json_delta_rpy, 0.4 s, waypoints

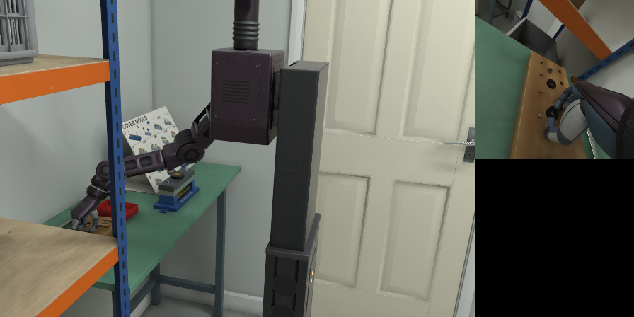R 520 33 20, 0 0 -100, 41 91 0, 10, tips 14 23 91, 15 54 91, 5 37 58, -8 34 52, -18 33 47. Base. Camera -247 1107 663, 25 -92 -30, -96 -28 4

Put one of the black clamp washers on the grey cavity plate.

{"arm": {"position": {"x": 0.0, "y": 0.1, "z": 1.5}, "grip": 0.00, "thumb": {"thumb_x": 0.1, "thumb_y": 3.5, "thumb_z": -1.4}, "index": {"index_x": 0.1, "index_y": -4.1, "index_z": -1.3}, "middle": {"middle_x": 0.0, "middle_y": 0.0, "middle_z": -1.1}, "ring": {"ring_x": 0.0, "ring_y": 0.0, "ring_z": -1.8}, "little": {"little_x": -0.1, "little_y": 0.0, "little_z": -1.7}}}
